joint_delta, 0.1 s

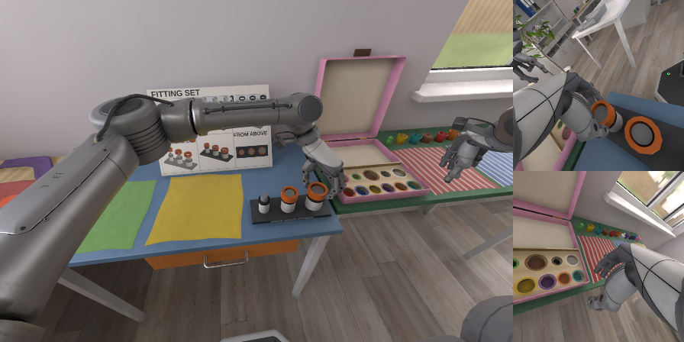R joints 115 122 -112 114 -110 72 -118, 442 -581 907, 0 0 -100, 71 -71 0, 50, tips 13 17 134, 25 84 135, 7 84 135, -11 44 71. L joints 94 13 -72 85 118 -63 -46, 477 -241 846, 0 0 -100, 64 77 -1, 48, tips 13 -18 134, 26 -82 136, 7 -83 136, -11 -47 60. Torso joints 544. Base. Head -8 42. Camera 137 -16 1250, 74 -10 -67, -14 -99 0

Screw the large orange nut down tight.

R500499500500500500500501t500499500m501500500r500500500 L499501499500500499501499t500501500i500499500m500499501r500500500 B500500500 E501500
